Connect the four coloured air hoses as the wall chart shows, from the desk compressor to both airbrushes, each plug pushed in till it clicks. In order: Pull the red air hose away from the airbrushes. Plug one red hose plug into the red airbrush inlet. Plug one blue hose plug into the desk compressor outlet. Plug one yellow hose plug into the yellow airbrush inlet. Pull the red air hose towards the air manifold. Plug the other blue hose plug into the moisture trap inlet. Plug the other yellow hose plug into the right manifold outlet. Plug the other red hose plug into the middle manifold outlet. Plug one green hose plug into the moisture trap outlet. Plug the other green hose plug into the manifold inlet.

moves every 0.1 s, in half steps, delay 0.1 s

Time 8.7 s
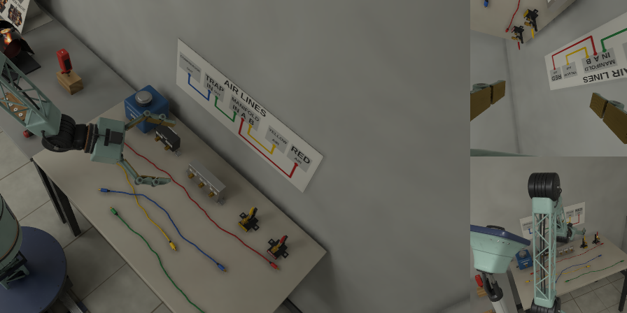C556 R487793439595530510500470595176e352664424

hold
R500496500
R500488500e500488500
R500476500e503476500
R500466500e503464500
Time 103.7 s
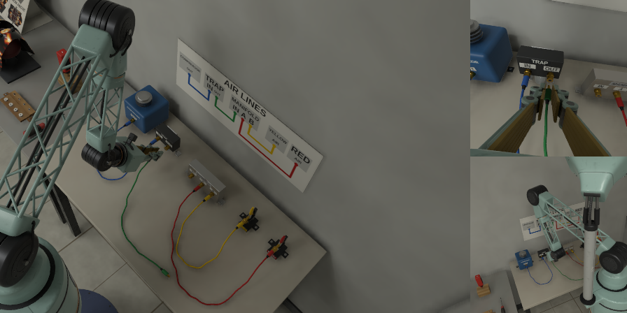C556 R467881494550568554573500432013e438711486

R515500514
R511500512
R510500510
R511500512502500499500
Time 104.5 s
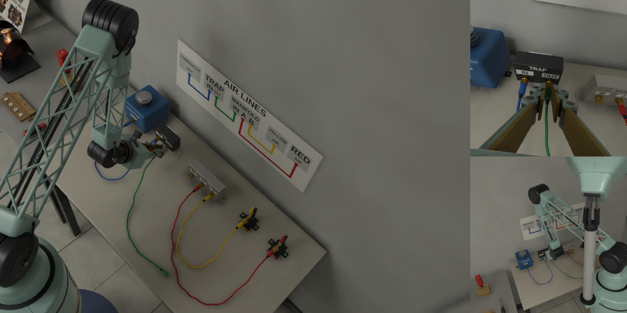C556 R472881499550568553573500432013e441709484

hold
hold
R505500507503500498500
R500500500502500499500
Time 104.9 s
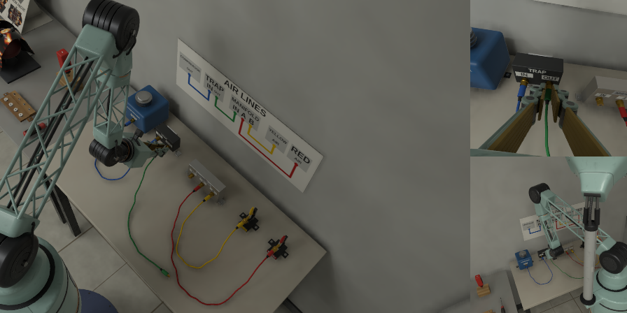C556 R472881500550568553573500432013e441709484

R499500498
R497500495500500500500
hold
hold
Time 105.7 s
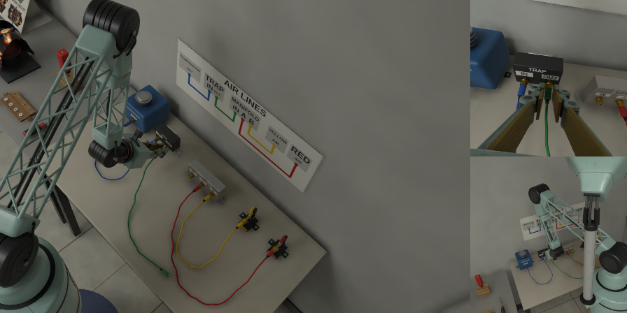C556 R472881499550568554573500432027e441710484

hold
hold
R497488495500504500500
R490470490500510500500
R486460470500518500503
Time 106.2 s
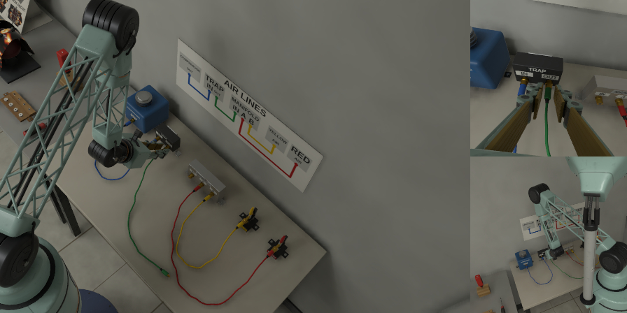C556 R472879498551568553572500430027e438706484

R490466445500528500500
R500480424499536498500
R508500408499540498500
R514512402496542498500
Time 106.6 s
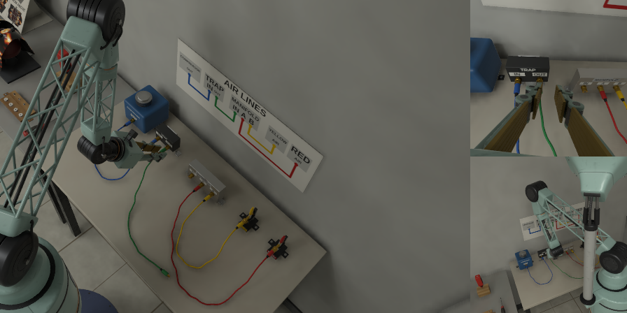C556 R470873486559568542557501418030e430703485

R515518401496544498500
R512516400496544498500
R514516402495544496500
R515516404495544496500
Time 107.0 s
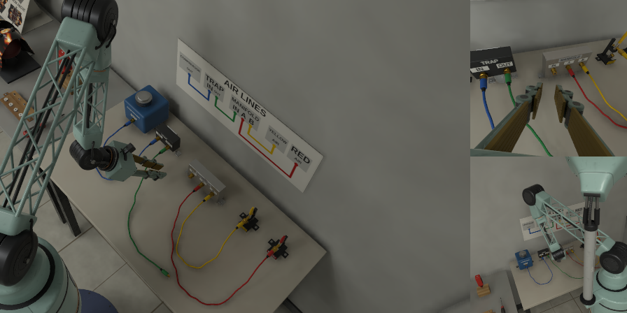C556 R473876465568569523531501405030e426709488

R512514403496544498500
R512514403496544498500
R515516404496544498500
R514516402496544498500
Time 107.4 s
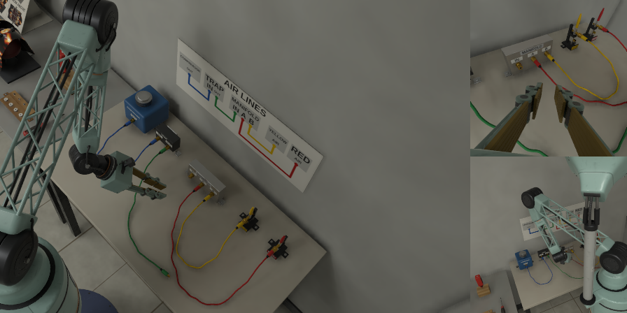C556 R476879445573569502502501400030e427714490

R514516402497544500500
R514516402497544500500
R514516402496544501500
R514516399496544501500
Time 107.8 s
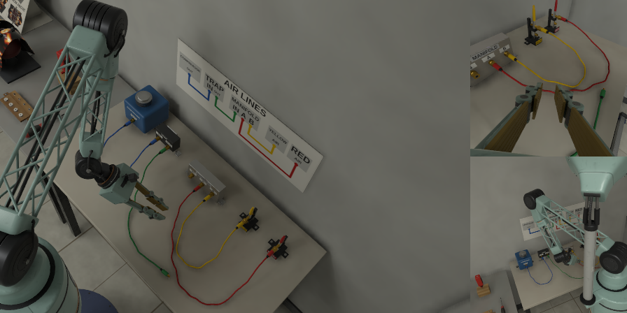C556 R479882424570568480472501404030e436718489

R513516397498542501500
R512516396498542501500
R513516395498542501500
R512524400498542501500
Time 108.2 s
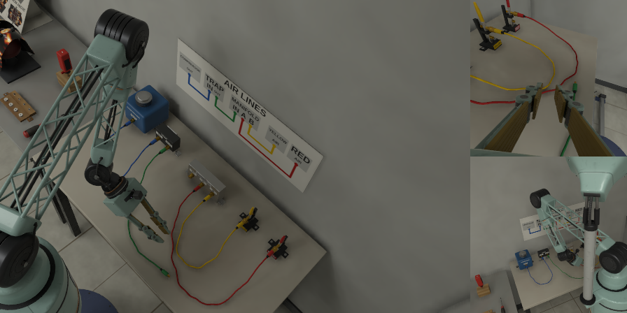C556 R482885403561569460445501416030e454723484

R512538410498540501500
R508544428498534501500
R504542450498526501500
R500532473500516500500
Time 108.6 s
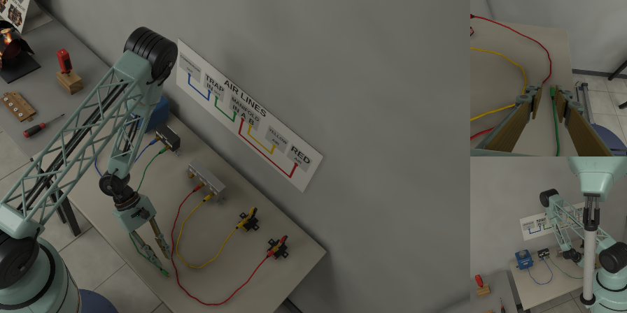C556 R484893386549569446426500433030e472731477

R500514490
R500502497
hold
hold
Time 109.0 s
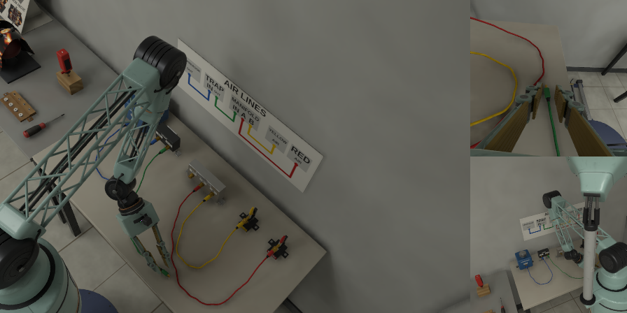C556 R484896383546569444422500437030e474733476

R505510494
R512518486
R512520486
R506516491
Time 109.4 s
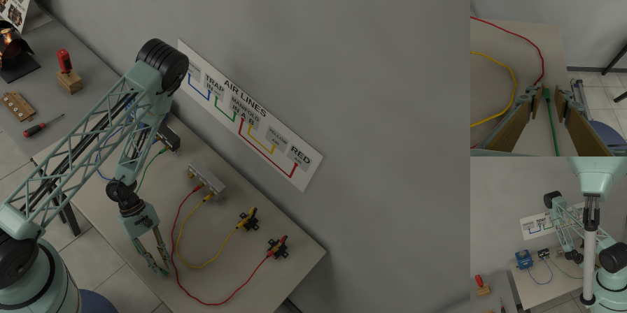C556 R486899381546569444422500437030e479737475

R502514496
R503514498
R502510499
hold
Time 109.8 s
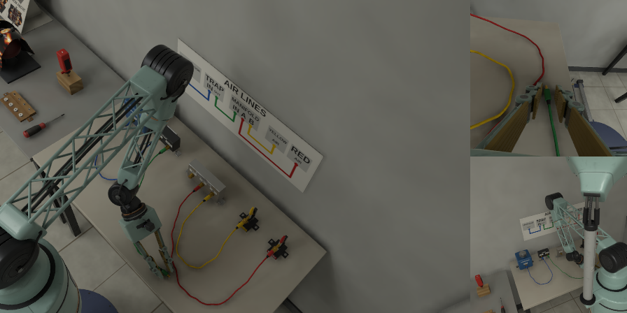C556 R487901380546569444422500437030e480740475

hold
R500498500500500500471
hold
R500500500
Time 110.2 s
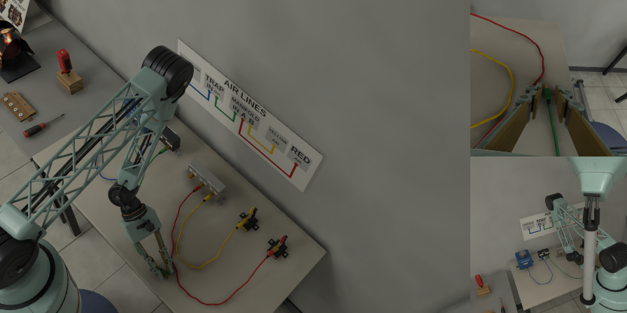C556 R487902380546569444422500437030e480740475

hold
hold
hold
R498498501500498500500
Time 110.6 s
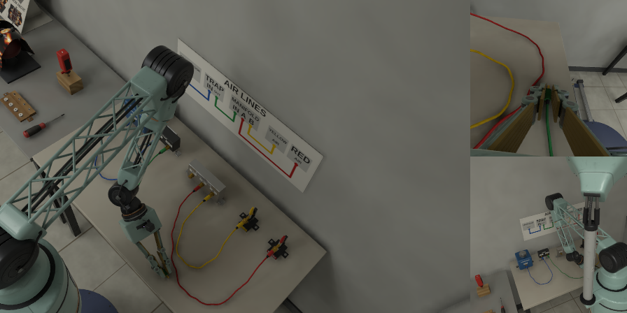C556 R487902380546569444422500437014e480740475

R495480503500492500500
R494462509498486501500
R495452523498478501500
R497458541494470499500
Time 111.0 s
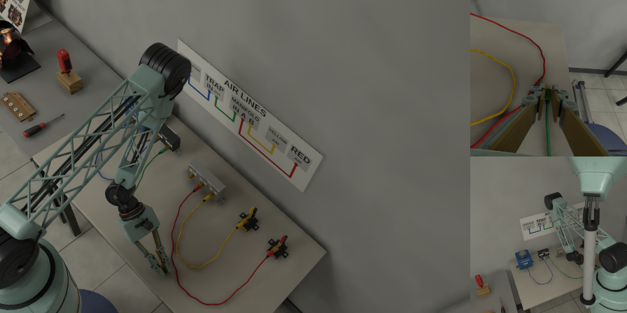C556 R486896382550569447428500431014e475735477

R501474560493466497500
R505488573493464497500
R509498577496462498500
R506498577497462500500
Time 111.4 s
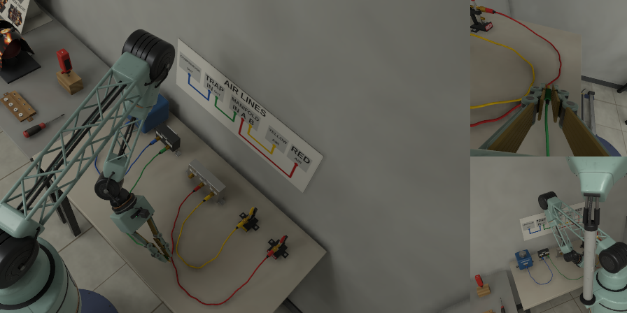C556 R486891395561567458447496416013e460733484

R506498577497460500500
R507498576497460500500
R507498576497460500500
R507498576497460500500
